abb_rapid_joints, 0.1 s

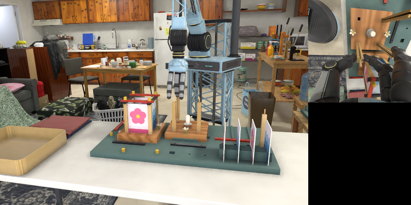R joints -8 29 16 121 -16 28 8, 587 206 221, 6 3 -100, 88 47 7, 11, tips 0 -18 175, 30 97 176, 0 16 177, -30 94 176. Torso joints 607. Base. Camera 1642 988 542, -71 -64 -27, -66 75 -3
MoveAbsJ [-7.8,28.7,16.1,121.0,-16.1,28.2,7.6], vmax, fine, tool0;
g_MoveTo 10.8;
Set_thumb [0.0,-18.0,174.9];
Set_index [30.3,97.3,175.7];
Set_middle [0.0,16.2,177.2];
Set_ring [-30.3,94.0,176.0];
Set_torso [607.1];
Set_base [0.0,0.0,0.0];

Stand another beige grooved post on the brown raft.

MoveAbsJ [-8.2,29.2,15.6,121.1,-16.3,27.5,8.2], vmax, fine, tool0;
g_MoveTo 0.2;
Set_thumb [0.0,6.3,163.0];
Set_index [30.3,97.8,175.4];
Set_middle [0.0,-20.9,157.2];
Set_base [0.1,0.0,0.0];
